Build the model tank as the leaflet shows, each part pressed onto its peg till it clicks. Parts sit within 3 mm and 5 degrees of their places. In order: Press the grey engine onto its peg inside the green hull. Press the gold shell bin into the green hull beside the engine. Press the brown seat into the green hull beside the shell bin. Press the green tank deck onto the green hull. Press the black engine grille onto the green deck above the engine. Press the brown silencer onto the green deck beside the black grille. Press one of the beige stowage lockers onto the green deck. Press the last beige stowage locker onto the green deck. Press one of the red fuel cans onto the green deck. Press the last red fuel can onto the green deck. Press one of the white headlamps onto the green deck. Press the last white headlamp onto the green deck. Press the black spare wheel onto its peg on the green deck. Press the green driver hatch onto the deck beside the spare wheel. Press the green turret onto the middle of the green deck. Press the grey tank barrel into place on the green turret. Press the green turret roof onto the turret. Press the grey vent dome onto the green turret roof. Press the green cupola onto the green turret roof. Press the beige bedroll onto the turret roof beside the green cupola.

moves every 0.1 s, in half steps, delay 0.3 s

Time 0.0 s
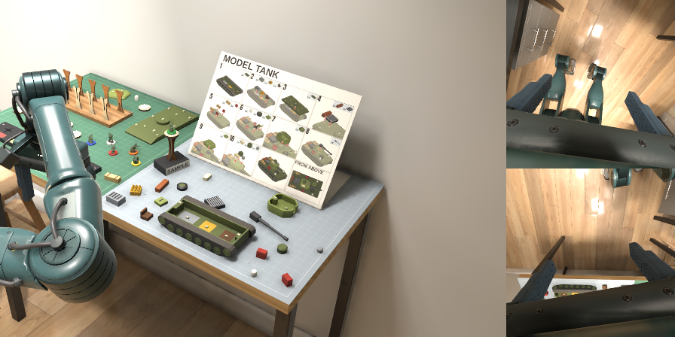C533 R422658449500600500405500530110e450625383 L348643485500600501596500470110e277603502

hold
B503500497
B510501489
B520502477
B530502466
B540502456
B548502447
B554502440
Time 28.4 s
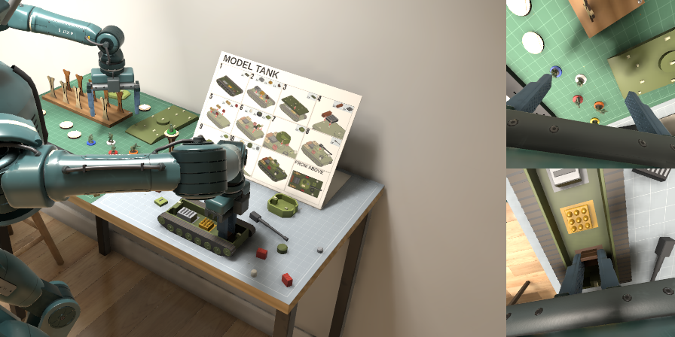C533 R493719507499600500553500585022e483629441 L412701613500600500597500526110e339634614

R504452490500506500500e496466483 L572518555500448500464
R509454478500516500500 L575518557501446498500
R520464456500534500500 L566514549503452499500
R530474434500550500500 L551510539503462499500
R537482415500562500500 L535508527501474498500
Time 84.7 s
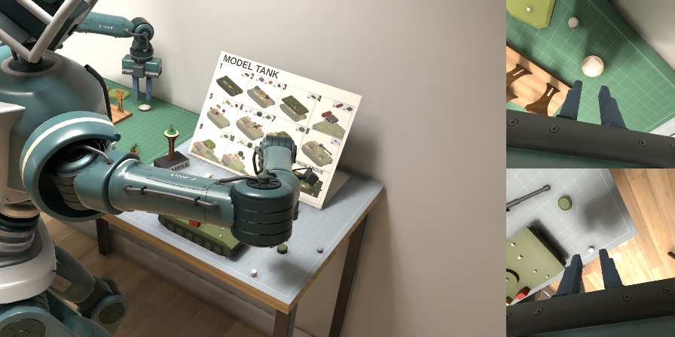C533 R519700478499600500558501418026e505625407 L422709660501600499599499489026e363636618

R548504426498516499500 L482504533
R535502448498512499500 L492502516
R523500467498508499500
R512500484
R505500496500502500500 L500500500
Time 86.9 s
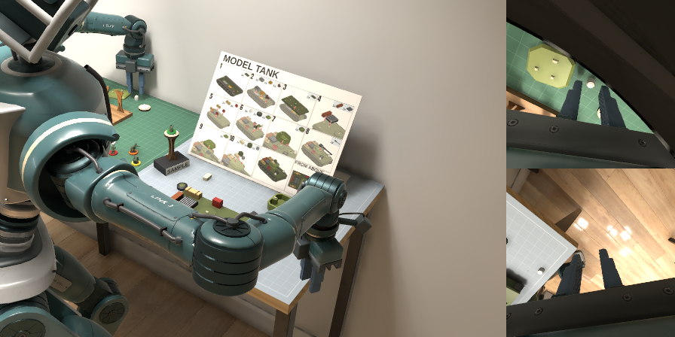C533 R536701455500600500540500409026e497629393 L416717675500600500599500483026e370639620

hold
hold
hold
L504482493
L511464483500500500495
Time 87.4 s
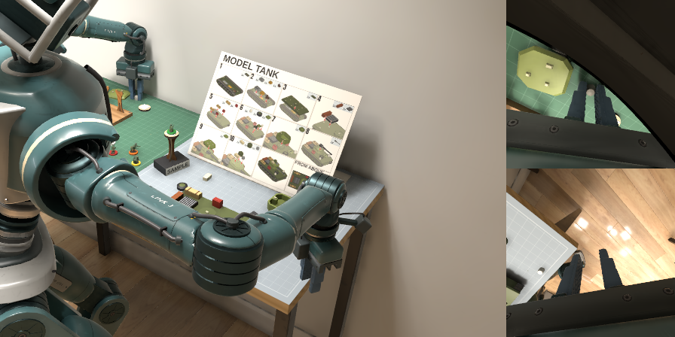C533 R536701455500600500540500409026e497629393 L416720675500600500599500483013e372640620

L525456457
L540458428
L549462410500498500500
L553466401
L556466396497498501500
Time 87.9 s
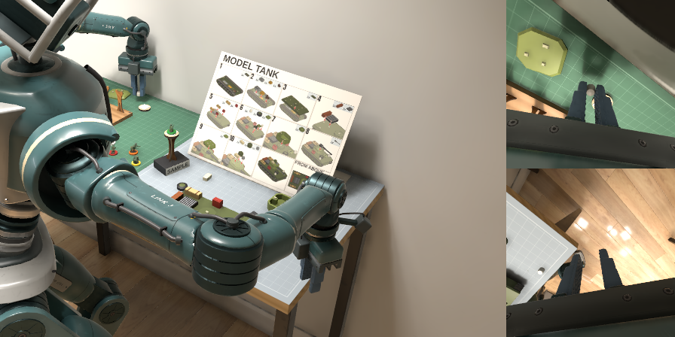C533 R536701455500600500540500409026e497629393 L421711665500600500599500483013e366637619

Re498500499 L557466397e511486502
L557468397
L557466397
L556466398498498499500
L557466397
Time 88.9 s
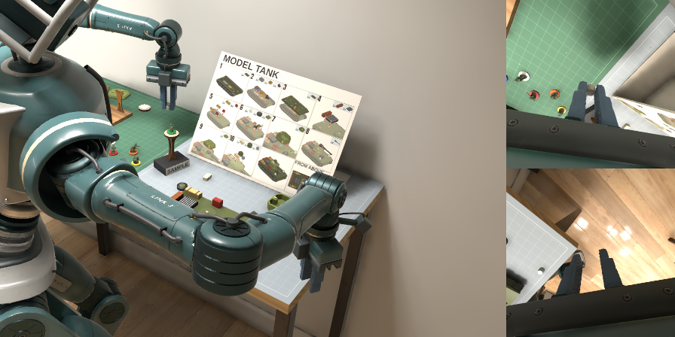C533 R536701455500600500540500409026e497629393 L452692609500600500599500486013e379630620

L556478396
L556494396500498500500e596482475
L556512396
L557520397
L559522395498498499500
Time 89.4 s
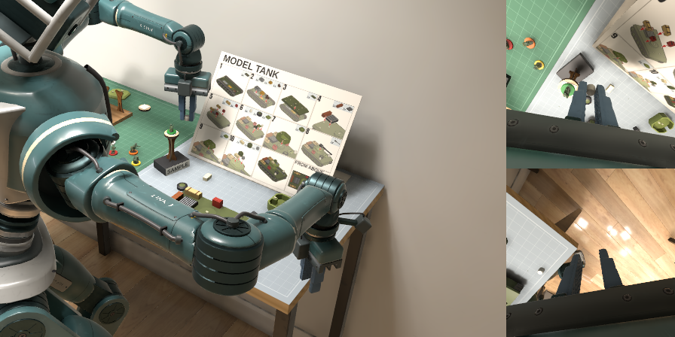C533 R536701455500600500540500409026e497629393 L470686577500600500599500488013e404625616

L557522397
L556522396e591504434
L556522396
L557522397
L557524397499498497500
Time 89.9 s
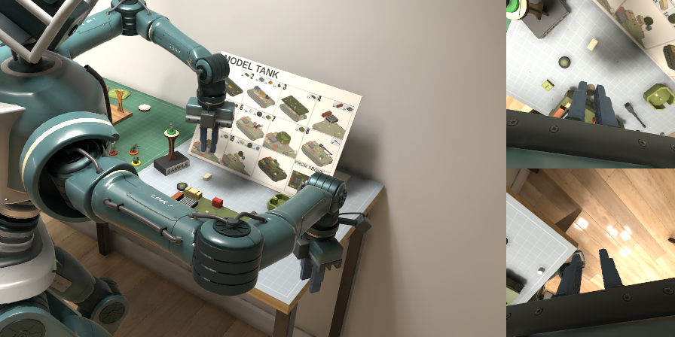C533 R536701455500600500540500409026e497629393 L485692551499600500599501489013e431627602

L555526397
L550532409
L541536427500498500500
L528532451
L516526475
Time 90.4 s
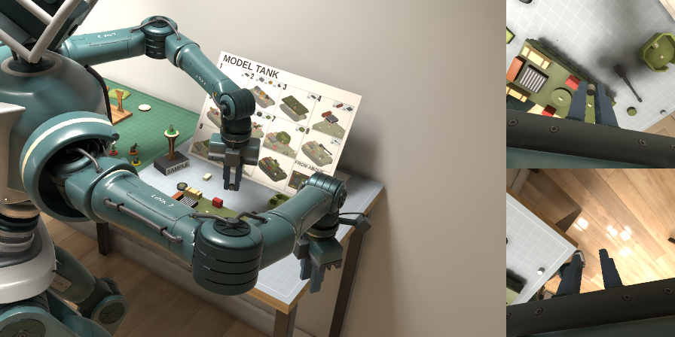C533 R536701455500600500540500409026e497629393 L500699522500600500600500490013e451632578

L508516491
hold
hold
hold
hold
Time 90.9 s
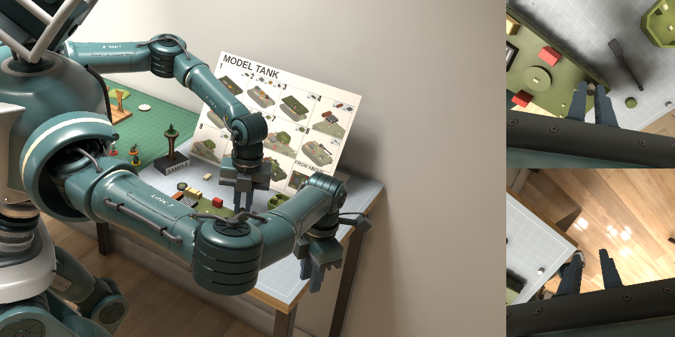C533 R536701455500600500540500409026e497629393 L504705515500600500600500491013e454636569

L500504500
L500510500498498499500
L500512500
L502510501
L500508500
L500506500
L500504500
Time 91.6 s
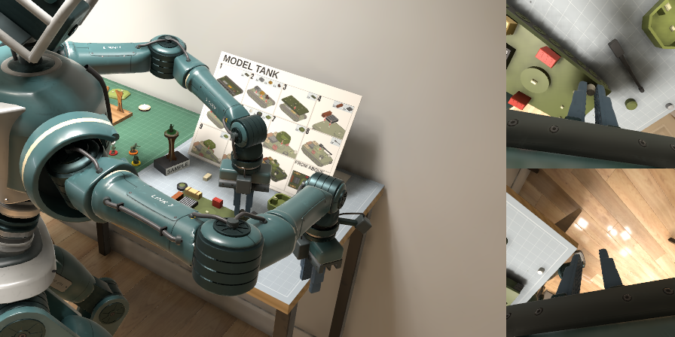C533 R536701455500600500540500409026e497629393 L504707515500600499600500492013e454638569

R500500500 L500504500
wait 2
L500504500500534500500
L500504500502564501500
L500504500502548501500
hold
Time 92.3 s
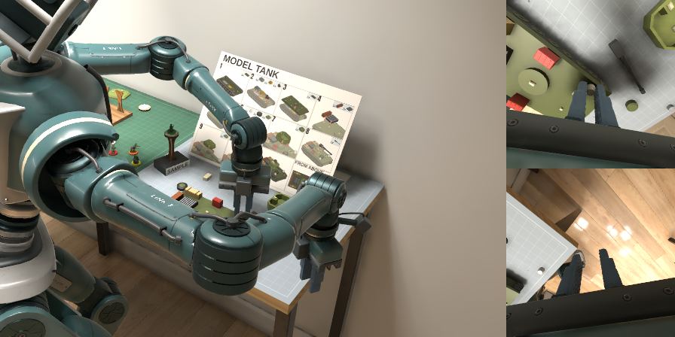C533 R536701455500600500540500409026e497629393 L504708515500600499599500488013e454638569

hold
hold
L499510502498500499500
L499520502497500501500
L499526502
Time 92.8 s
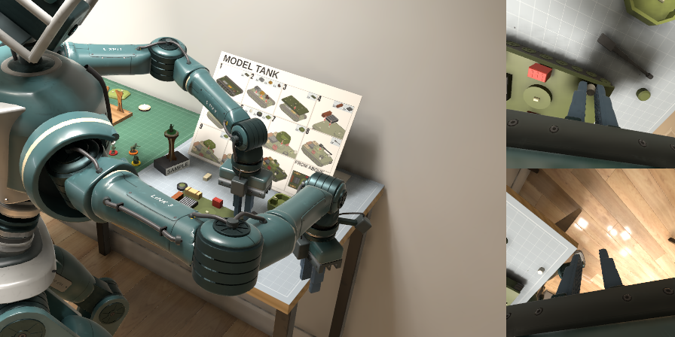C533 R536701455500600500540500409026e497629393 L504708515500600500592500462013e455638569

L499528502
L499528502
L499524502
L499512502
L499500502
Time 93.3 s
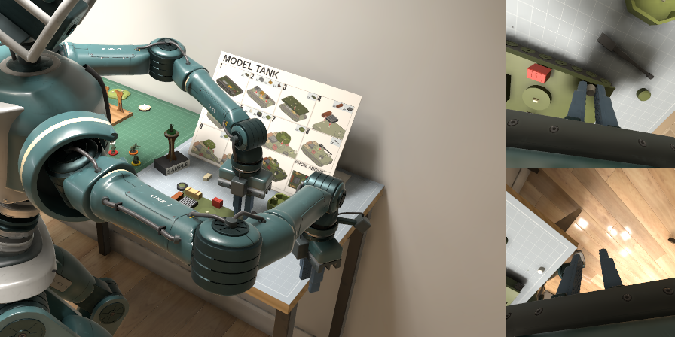C533 R536700455500600500540500409026e497629393 L504709515500600498592500462014e454639569

L499498502
hold
hold
hold
L498498499500500500510
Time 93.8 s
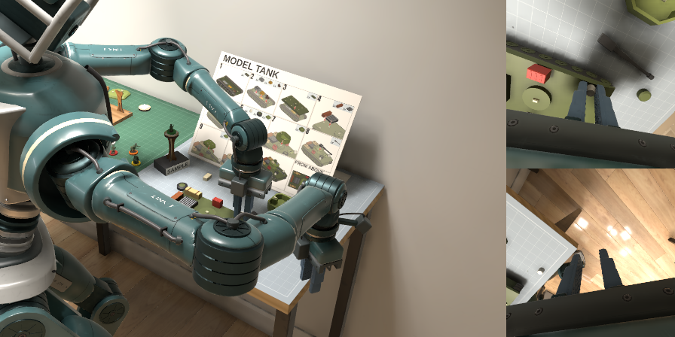C533 R536701455500600500540500409026e497629393 L504709516500600499592500462013e454639569

L498498499500500500505
hold
hold
R499502502 L502498501
R487506513 L501480503
R472512525 L499462506500498500500
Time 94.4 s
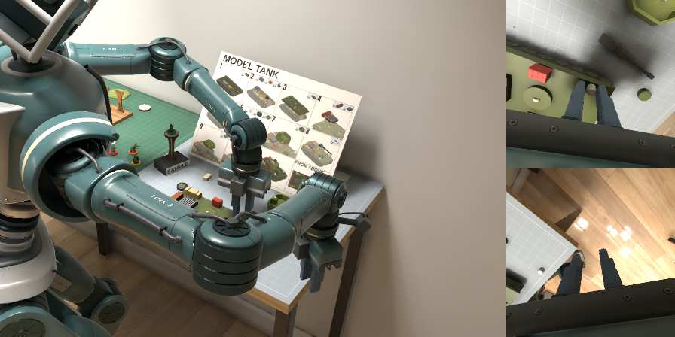C533 R536701455500600500540500409026e497629393 L504708515500600499592500462018e454639570

R456520543 L494462525500492500500
R441528560e523494531 L489470547500486500500
R432532568e528494539 L482480578500476500500
R432532568501500498500e531496545 L472488601502468501500
R439530561 L467494609501466503500
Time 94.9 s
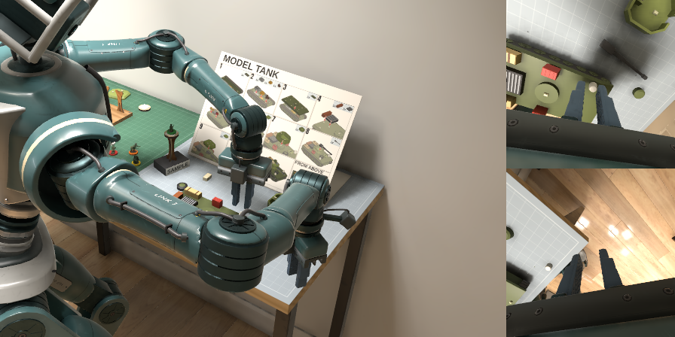C533 R526705464500600500540500409026e500628397 L503701521500600499594500467018e452634575

R448524550 L463494612499466502500
R464518534 L457496610500464500500
R477510521500498500500 L455494609502464501500
R489504510 L452492607502464501500
R498502503 L449494605502464501500e419490558
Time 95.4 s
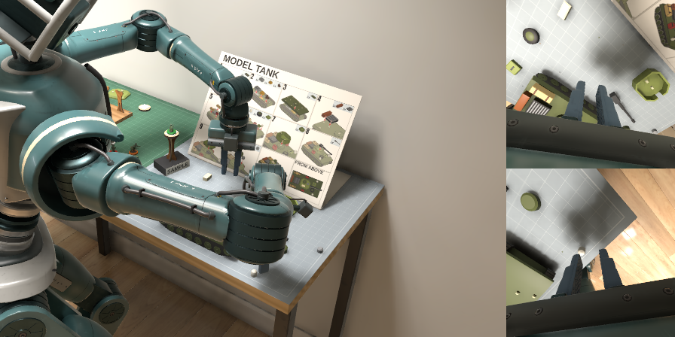C533 R511712479500600500540500408026e507629409 L493698551500600498600500499018e436631598

L444494604502464501500e417486550
L442492600501464503500
L438492598501464503500
L434494598502464501500
L432500594500466500500
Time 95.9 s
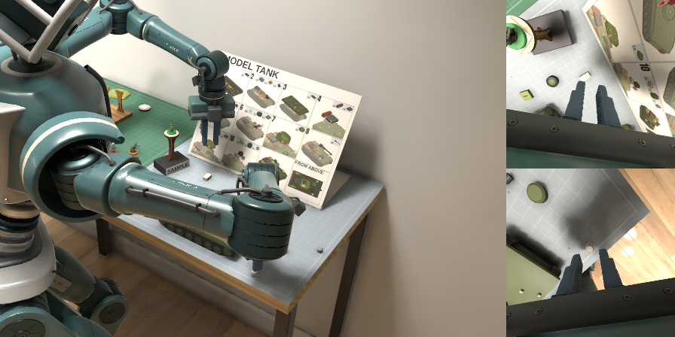C533 R509713480500600500541500409026e508630410 L476696583500600499593500537018e412629614

L428504592500466500500
L426512588502466501500
L426518584502466501500e417504505
L432518571502470501500e429506500
L442516558502476501500e436510497
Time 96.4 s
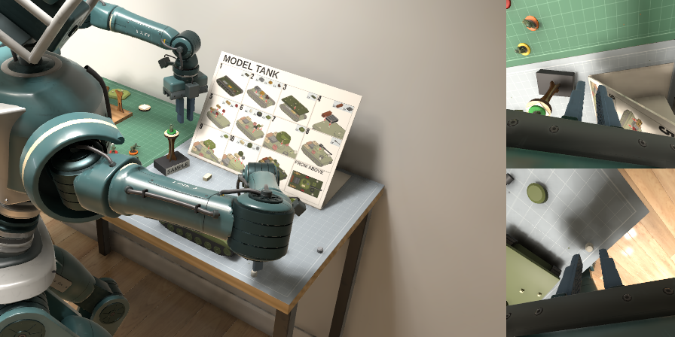C533 R509713480500600500541500409026e508630410 L458697606500600499577500563018e385631620

R500500500 L457514542502482501500e457510497
L474506526500488500500e472504496
L488502511
hold
L500500500502500501500
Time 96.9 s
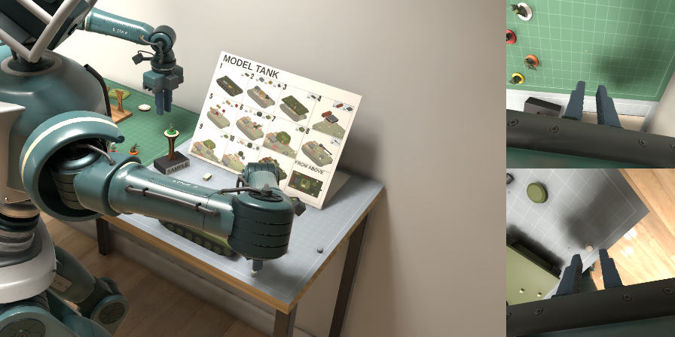C533 R509713480500600500541500409026e508629410 L444700620500600500562500578018e370632620

hold
hold
R502504501500512500500
R502508504500522500500
R502516504500520500500
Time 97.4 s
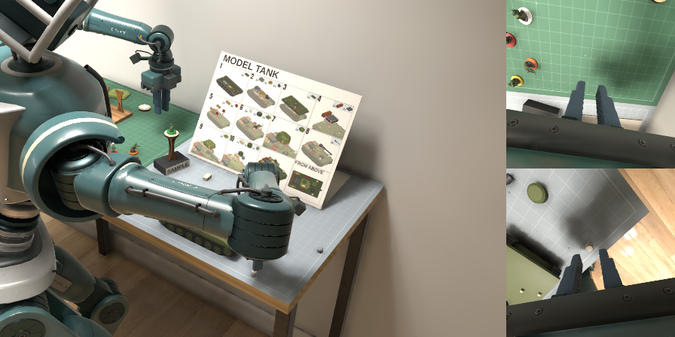C533 R509713480500600500541500409026e508629410 L444701620500600500562500579018e370633620

R501522503500514500500
R500530500e505504510
R501534498
R500524500
R500512500500500500482
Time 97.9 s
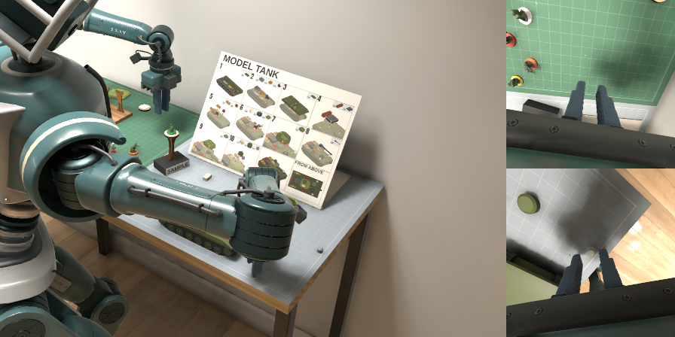C533 R510718481500600500527500404026e509631412 L444701620500600500562500579018e370632620

hold
hold
R500500500
hold
hold
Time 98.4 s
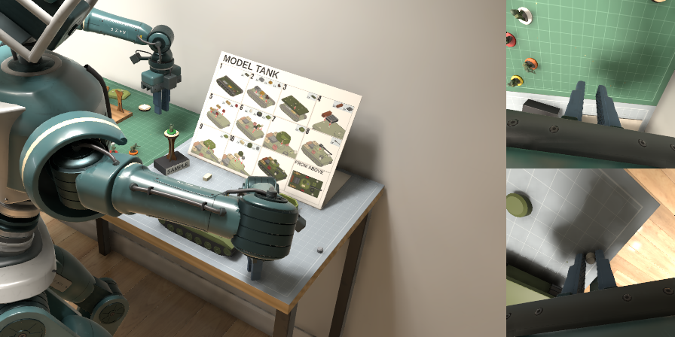C533 R510721481500600500527500404013e509632413 L444701620500600500562500579018e370632620

R500500500500500500495
R500500500500500500504
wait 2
R496480502
R490458508500496500500
R477438521501490498500
R464428532500486500500
R452438539500482500500
R448462541500480500500e512474545
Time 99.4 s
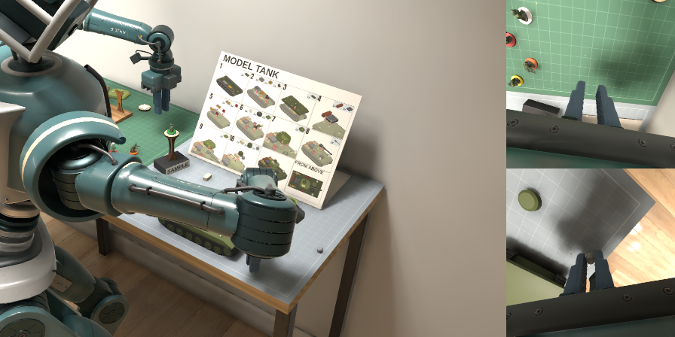C533 R507713483500600500531500405013e509629413 L444701620500600500562500579018e370632620

R448486545500478500500
R449504544500478500500
R461514532500484500500
R476516520502492501500
R489510510502496501500
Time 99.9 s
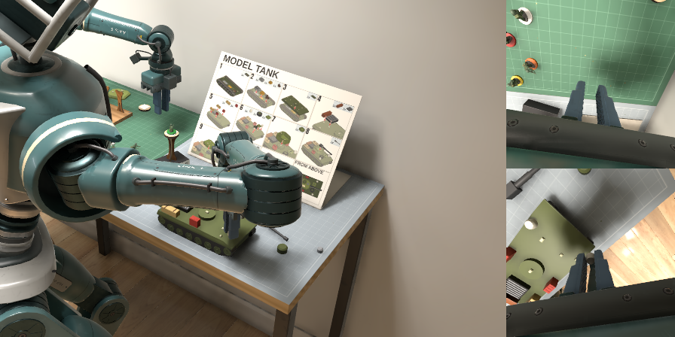C533 R493704494501600500549499413013e512624426 L444701620500600500562500579018e370632620

hold
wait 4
R501500498
hold
hold
hold
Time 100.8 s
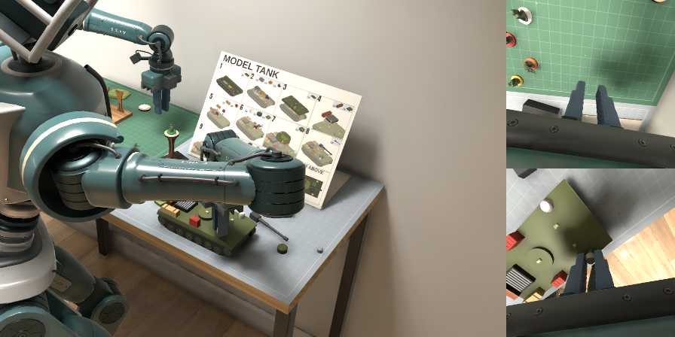C533 R490706497500600500552500415013e513625429 L444701620500600500562500579018e370632620

R502508501
R502514501
R500512500
R500510500
R500508500
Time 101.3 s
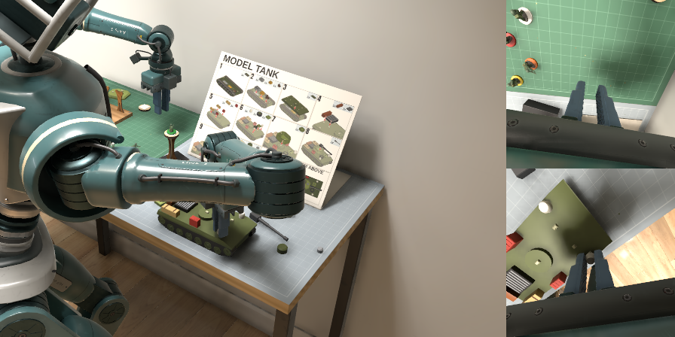C533 R490708496500600500552500415013e513626430 L444701620500600500562500579018e370632620

R500510500
hold
L502500501
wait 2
R502508501501466503500
R503506499498436503500
R503506499499454502500e500492504
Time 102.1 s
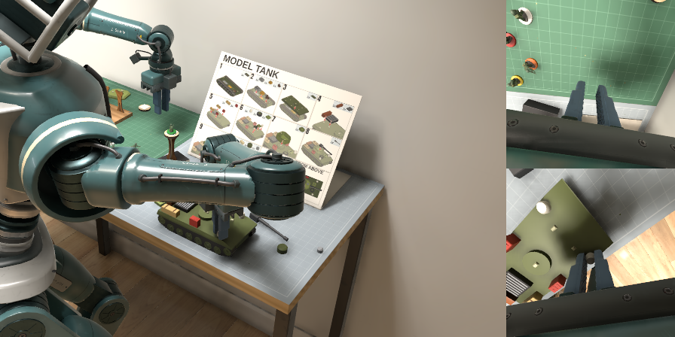C533 R490709496501600501552500415013e513627430 L444701620500600500562500579018e370632620

R502506501500484500500
R501504498500496500500
hold
hold
R500504500498466499500
